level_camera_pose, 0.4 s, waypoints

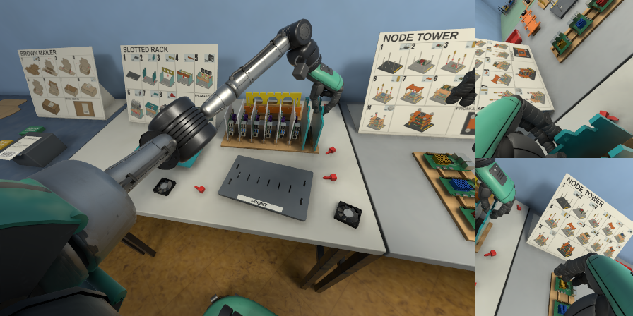R 299 166 206, 0 100 0, 46 0 89, 96, tips 15 -12 123, 21 106 124, 4 106 125, -13 107 122, -28 104 102. L 222 315 481, 2 99 15, -98 -1 19, 1, tips 15 -38 125, 24 -54 125, 6 -54 126, -10 -40 65, -22 -39 58. Base. Head 28 37. Camera 1237, -6 72 69, 100 9 0
R575541302500600500546500589096t500500500i500500500m500500500r500500500l500500500 L555579370502599515402499519001t500500500i500500500m500500500r500500500l500500500 B500500500 E500500

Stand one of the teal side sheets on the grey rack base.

L555574369503599514402500519000t501485495i499505498m499507496r500500496l501499497
